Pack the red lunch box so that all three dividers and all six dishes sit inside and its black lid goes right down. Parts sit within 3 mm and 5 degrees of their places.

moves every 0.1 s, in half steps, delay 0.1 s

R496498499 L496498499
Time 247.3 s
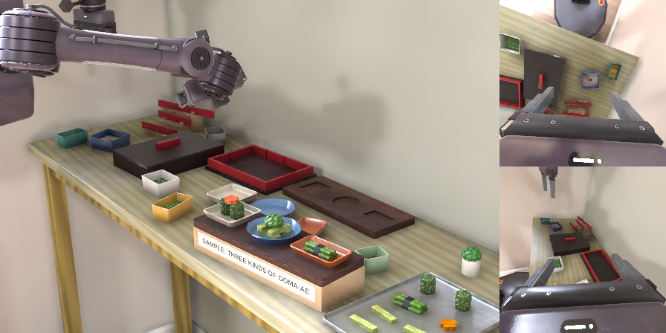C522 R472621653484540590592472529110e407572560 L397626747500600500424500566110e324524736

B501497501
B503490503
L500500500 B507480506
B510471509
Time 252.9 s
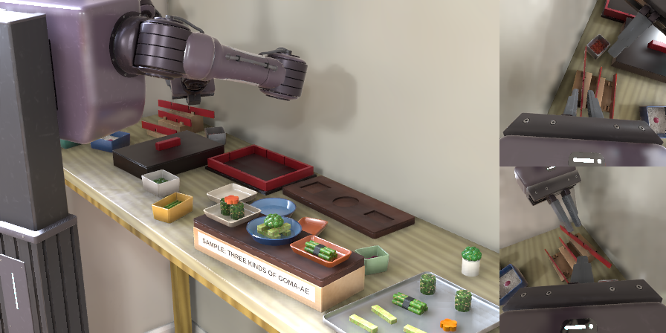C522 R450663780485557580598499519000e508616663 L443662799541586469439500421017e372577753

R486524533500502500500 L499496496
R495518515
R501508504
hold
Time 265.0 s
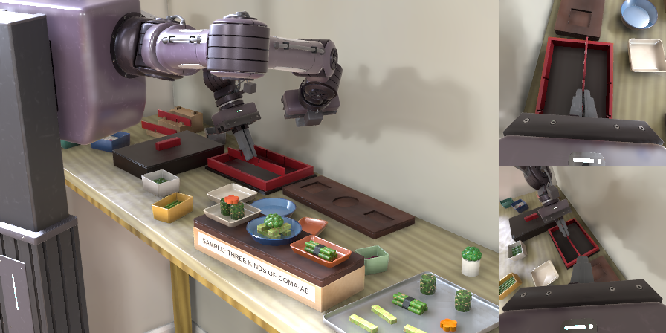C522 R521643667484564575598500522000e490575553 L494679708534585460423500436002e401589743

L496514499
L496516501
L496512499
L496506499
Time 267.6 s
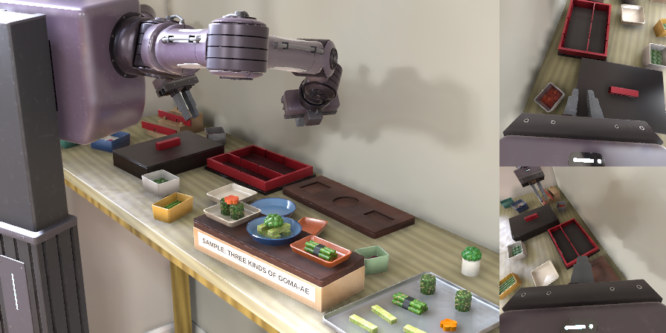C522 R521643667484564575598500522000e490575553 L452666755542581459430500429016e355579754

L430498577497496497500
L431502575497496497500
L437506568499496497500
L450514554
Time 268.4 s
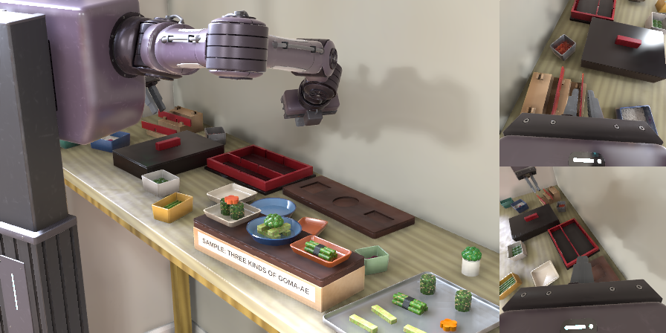C522 R521643667484564575598500522000e490575553 L430671779545579459433500426016e349581754

hold
hold
hold
L501506498498500499500
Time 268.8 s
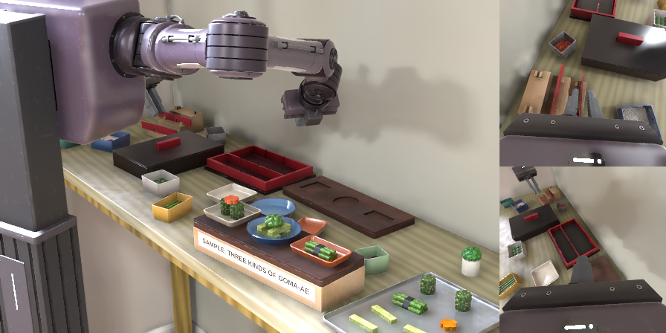C522 R521643667484564575598500522000e490575553 L430672779545579459433500426016e349581754

L503514499
L503524499
L501530496
L500532494
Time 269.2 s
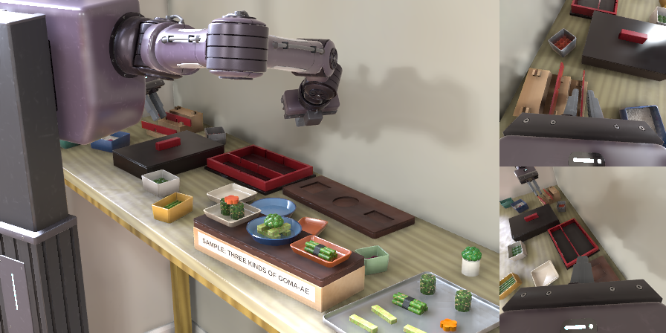C522 R521643667484564575598500522000e490575553 L431677779545579458433499426016e351584754

L501528496
L499520497
L498510499
hold
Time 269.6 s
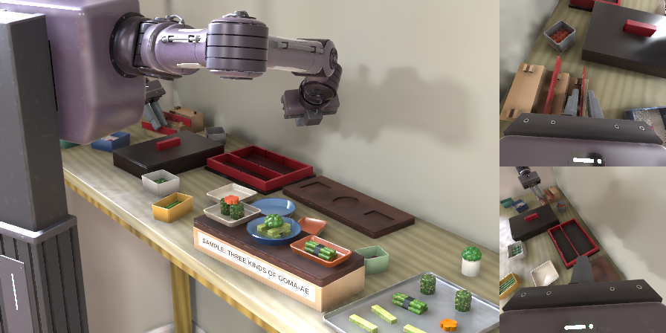C522 R521643667484564575598500522000e490575553 L431681779545579459433500426016e353587754

L499500497
L499498497500498500484
hold
hold
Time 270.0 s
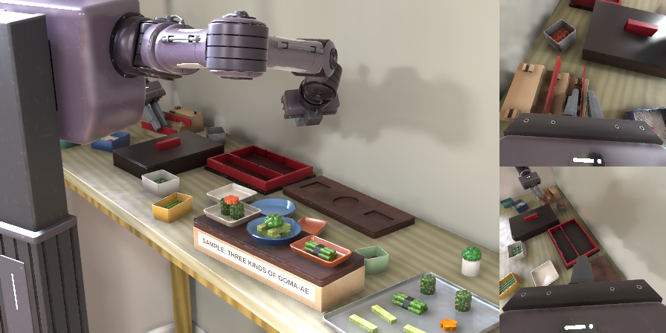C522 R521643667484564575598500522000e490575553 L431682779546579459434500425016e352587754

hold
L498500499
hold
hold
hold
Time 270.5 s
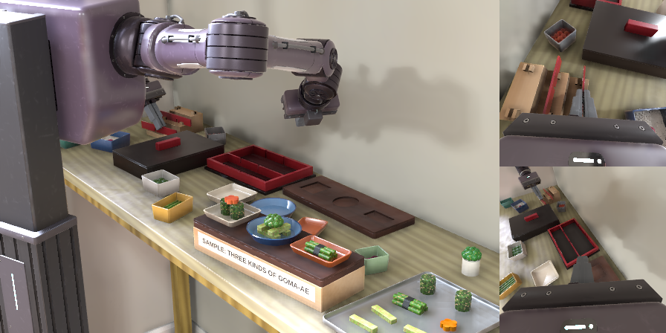C522 R521643667484564575598500522000e490575553 L431682779546579459434500425002e353587754

L498498499
L498494499
L498490499
L498486499
L499484497
L499484497
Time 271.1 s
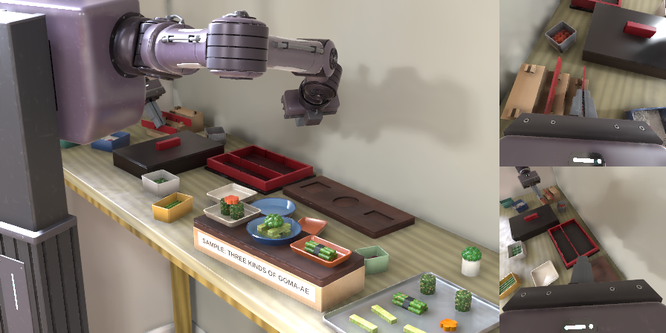C522 R521643667484564575598500522000e490575553 L431680779546579459434500425002e352586754

L498488499
hold
hold
L497498497
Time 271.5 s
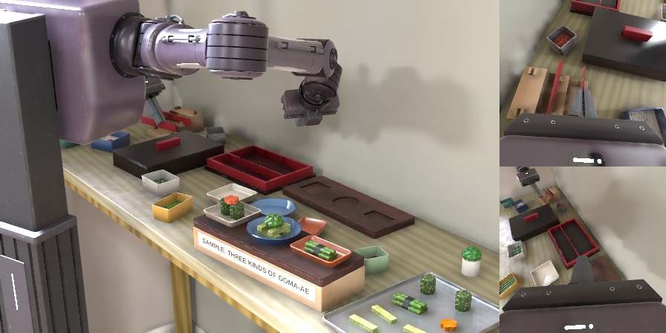C522 R521643667484564575598500522000e490575553 L431678779546579459434500425002e352585754

hold
L498498499
hold
R498488499e505492504 L499490497e506490500
R498474499e505476504 L499474497e504474501
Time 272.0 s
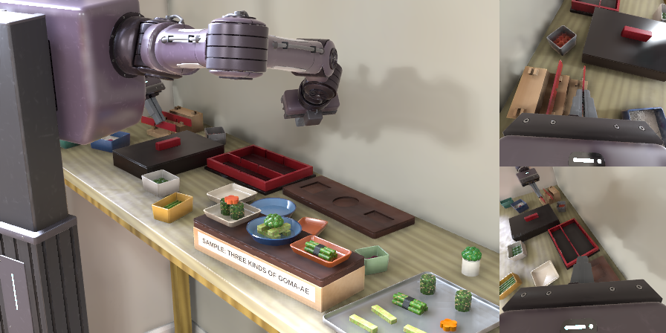C522 R521643667484564575598500522000e490575553 L431678779546579459434500425002e351585754

R497460497e504466501 L498458499e504464501
R497448497e504460501 L496448499e502456501
R498446499e504456501 L496446499e504454501
R498452499e507456504 L498452499e506456500
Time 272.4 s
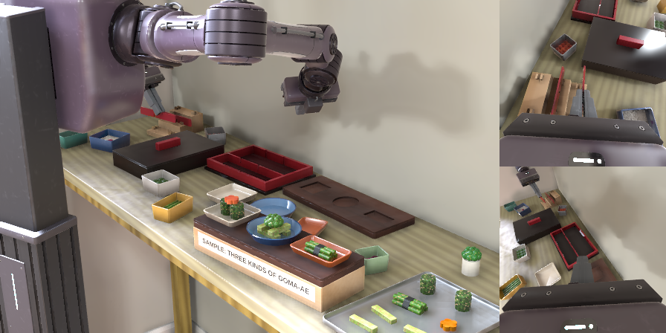C522 R521633667484564575598499522000e489566553 L431668779546579459434500425002e351574754

R498458499e507458504 L500458500e506458500
R498464499e507462504 L499464497e506464502
R498476499e509468505 L499476497e508474502
hold
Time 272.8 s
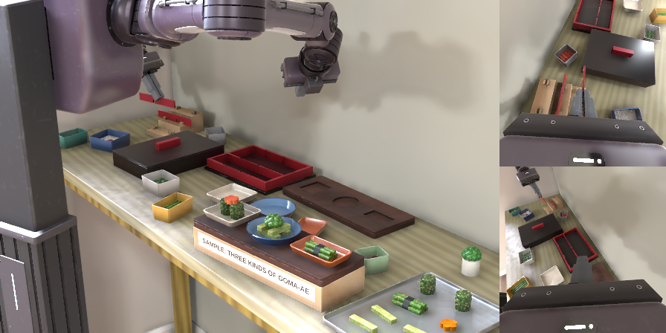C522 R521625667484564575598499522000e490557553 L431659779546579459434500425002e351566754

hold
hold
hold
hold
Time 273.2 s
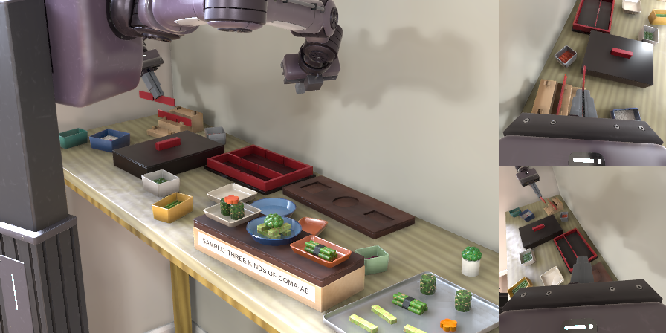C522 R521625667484564575598500522000e490557553 L431659779546579459434500425002e351566754

R497498497 B499497499
B493489494
B486477487
B478465481
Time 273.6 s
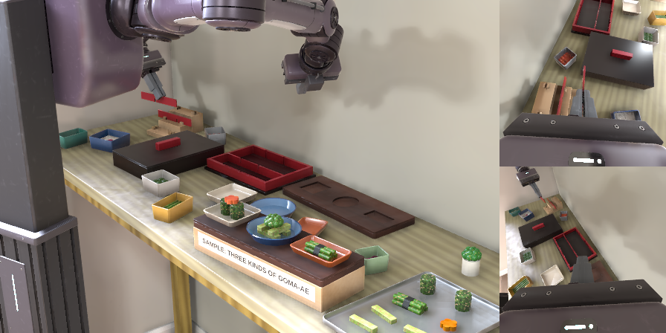C522 R523624661485565575598499520000e490557546 L435660775545578457432499426002e356566750

B473456477
B470451475
B471452475
B474457478
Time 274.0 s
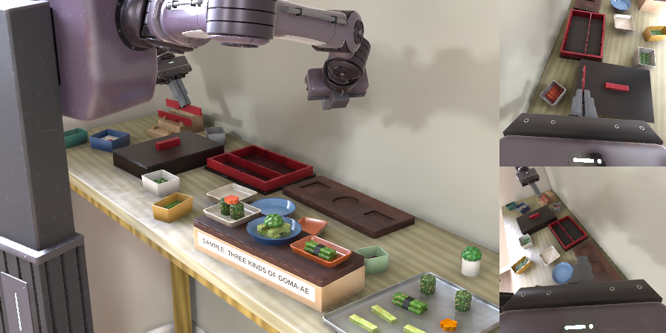C522 R536625627491564576599500512000e493556518 L457658747542579455427500432002e374566731

B478465482
B485476487
B493489493
hold
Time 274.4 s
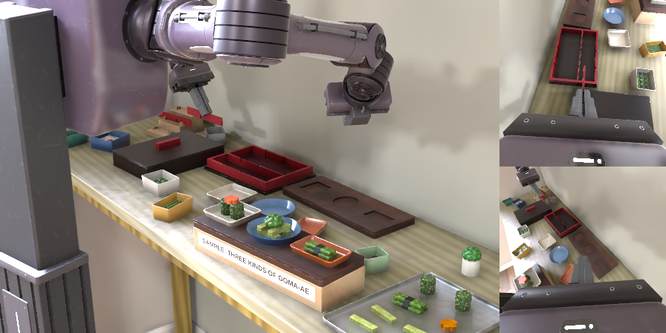C522 R541625609494564577600500508000e495557502 L467658732540579453424500435002e385566719

hold
hold
hold
hold
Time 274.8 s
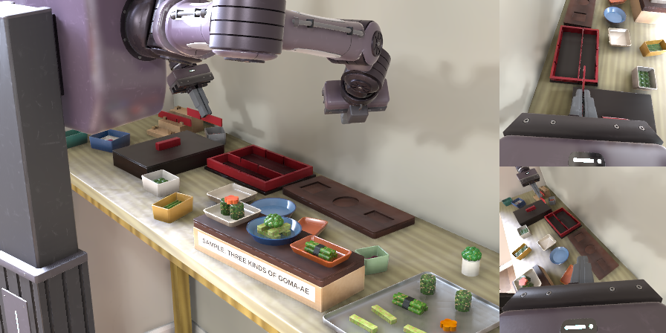C522 R540625612494565576600500508000e494557502 L466659734540579453424499435002e384566720

hold
hold
hold
hold
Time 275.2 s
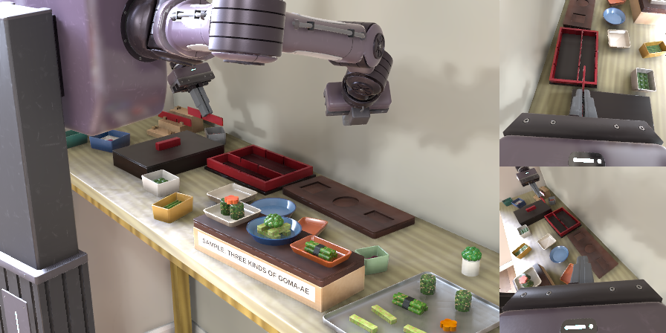C522 R541625610494564576600500508000e494557502 L467659733540579453424500435002e384566720

L500500500500496500500
L504500495500492500500
L509502490500484500500
L514506490500474500500
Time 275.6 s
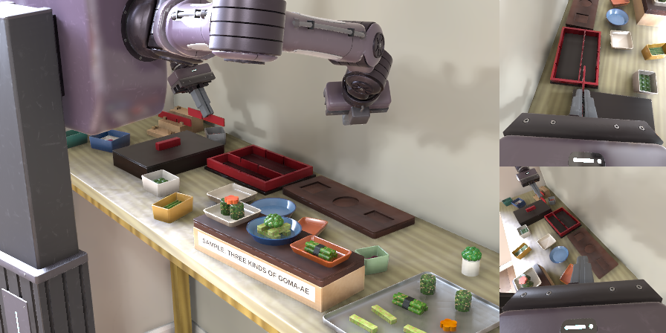C522 R541625610494564576600500508000e494557502 L468659732542579456429499430002e382567720

L518506491501468498500
L520506489501466498500
L521508488501464498500
L521510488500462500500
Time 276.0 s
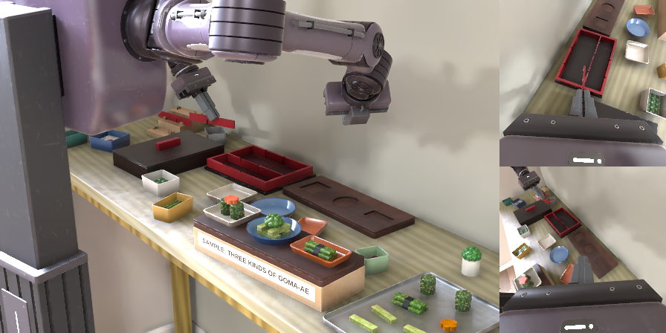C522 R541625610494564576600500508000e494557502 L473661730553579468449500414002e375571719

L523508488500462500500
L521506488501464498500
L519508487501464498500
L518508489501464498500
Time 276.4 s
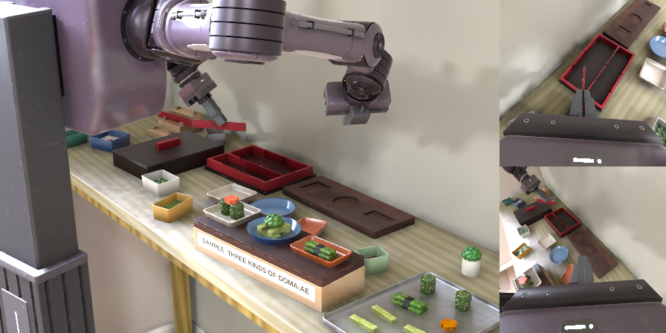C522 R541625610494564576600500508000e494557502 L477663728559579482472500404002e371574719

L518508489500464500500
L518508489500464500500
L521508488500464500500
L519510487500464500500
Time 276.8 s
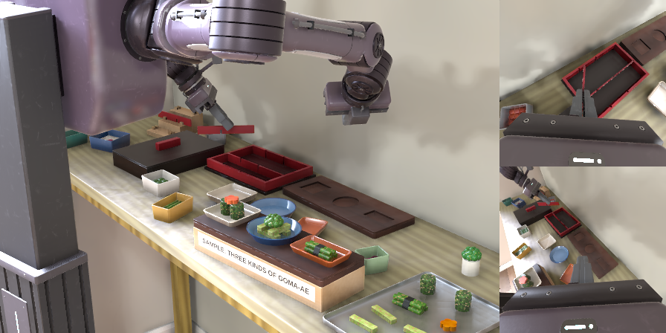C522 R541625610494564576600500508000e495557502 L482666725561579501503499400002e372578719

L516510488500464500500
L516508488501464498500
L516508488503464499500e535510502
L514510488502464501500
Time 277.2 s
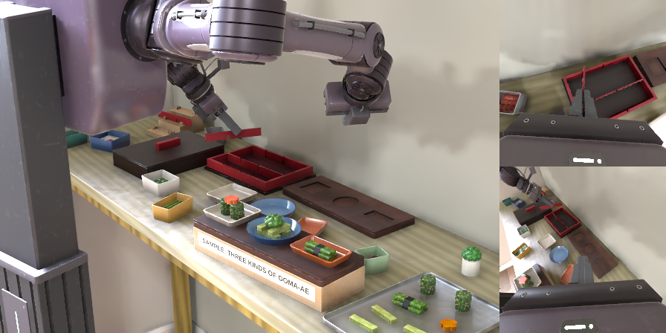C522 R541625610494564576600500508000e495557502 L486668723560579516527499404002e375581719

L516508490500464500500
L516508488500464500500
L514512490500466500500
L511516491500470500500
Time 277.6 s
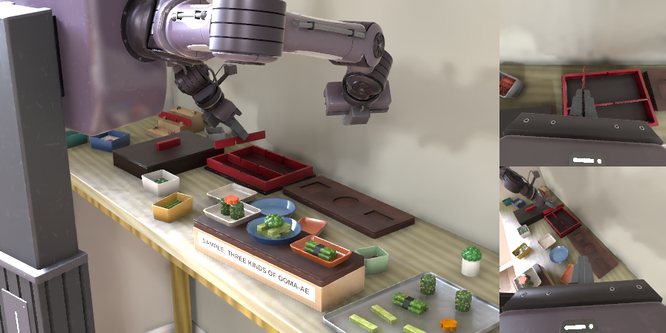C522 R541625610494564576600500508000e494557502 L490670721553579532552500415002e384584719

L507522492500478500500
L502524494500486500500
L499520497
L498514499
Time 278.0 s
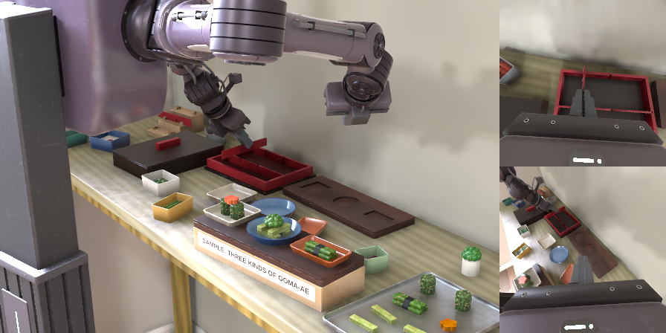C522 R541625610494564576600500508000e494557502 L492675719547579540565500424002e392589717

hold
hold
hold
L498500499
L496502499
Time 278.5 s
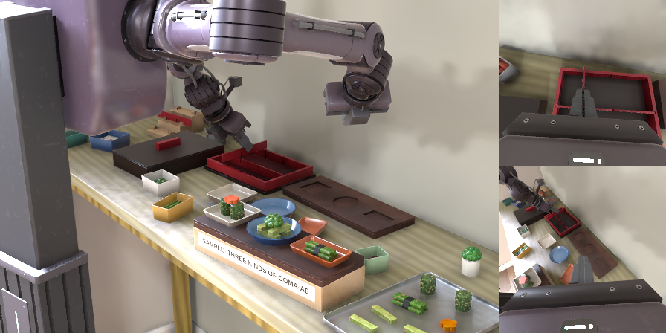C522 R541625610494564576600500508000e494557502 L492677719547579540564500423002e392590717

L496506499
L496506499
L498506499
L498504499
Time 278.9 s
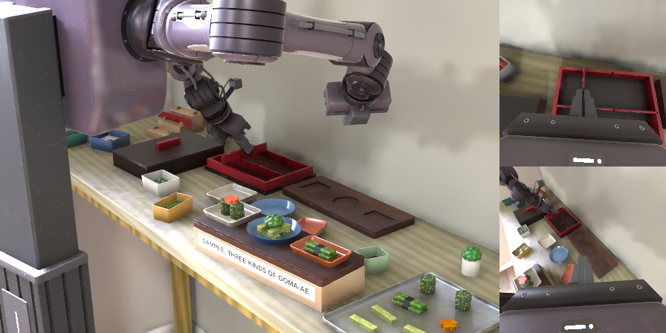C522 R541625610494564576600500508000e494557502 L492678719547579539564500423002e392590717

L498504499
L498502499
hold
hold
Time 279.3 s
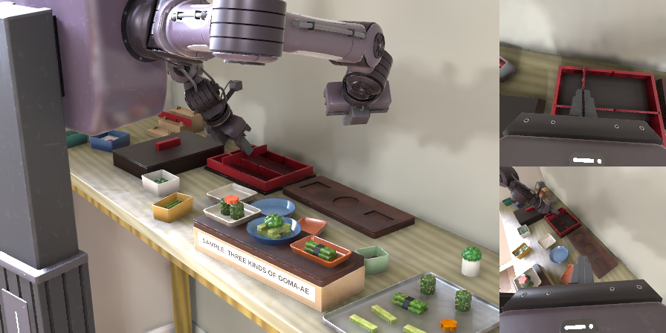C522 R541625610494564576600500508000e494557502 L492679719547579539564500423002e393591717

L497504501
L497510501
L496514501
L496516501
L497514501
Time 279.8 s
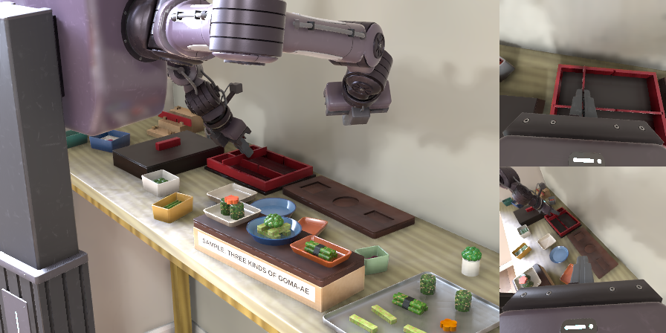C522 R541625610494564576600500508000e494557502 L492682719547579539564500423002e393592716

L498508499
hold
L498500499500500500500
hold
hold
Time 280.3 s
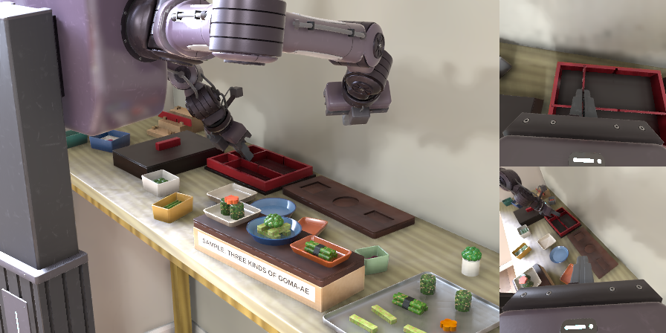C522 R541625610494564576600500508000e494557502 L492683719547579539564500423002e394592716

hold
hold
L497502501
hold
hold
L498502499500500500514
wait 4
